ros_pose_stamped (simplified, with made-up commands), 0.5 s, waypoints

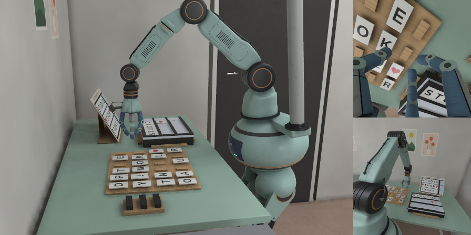R 501 -69 102, 1 4 -100, -5 -100 -4, 42, tips 0 -48 147, 17 10 147, -17 10 146. Base. Camera 612 1329 541, -20 -94 -26, -98 21 0
pose: {position: {x: 0.5015, y: -0.0691, z: 0.1024}, orientation: {x: -0.999, y: 0.027, z: -0.003, w: 0.021}}
gripper: {position: 0.0421}
thumb: {thumb_x: 0.0000, thumb_y: -0.0483, thumb_z: 0.1465}
index: {index_x: 0.0166, index_y: 0.0098, index_z: 0.1466}
middle: {middle_x: -0.0168, middle_y: 0.0100, middle_z: 0.1464}
base: {forward: 0.0000, left: 0.0000, turn_left: 0.000}

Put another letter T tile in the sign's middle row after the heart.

pose: {position: {x: 0.5530, y: 0.0860, z: 0.0892}, orientation: {x: -0.999, y: 0.035, z: -0.002, w: 0.004}}
gripper: {position: 0.0422}
thumb: {thumb_x: 0.0000, thumb_y: -0.0485, thumb_z: 0.1465}
index: {index_x: 0.0166, index_y: 0.0096, index_z: 0.1466}
middle: {middle_x: -0.0169, middle_y: 0.0092, middle_z: 0.1464}
base: {forward: -0.0001, left: 0.0002, turn_left: 0.000}
